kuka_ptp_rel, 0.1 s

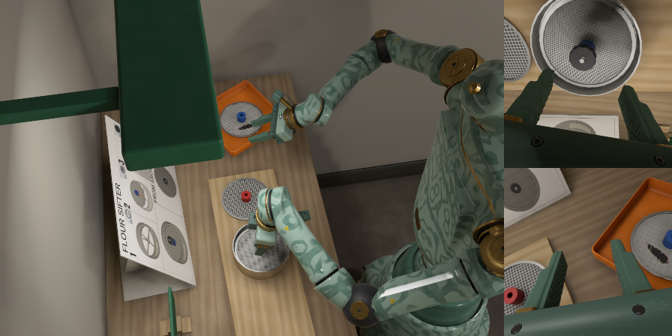R joints 48 54 -62 111 30 -74 -88, 575 -288 137, 81 -9 -58, -11 -99 0, 48. L joints 65 12 -56 80 91 -119 -94, 555 53 142, 15 -11 -98, 11 99 -9, 70. Torso joints 348. Base. Camera 550 762 1540, 2 -55 -84, -100 -1 -1

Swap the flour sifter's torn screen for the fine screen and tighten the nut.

L: PTP_REL {A1 -2.51, A2 3.18, A3 1.93, A4 5.49, A5 -3.61, A6 4.18, A7 -1.90}
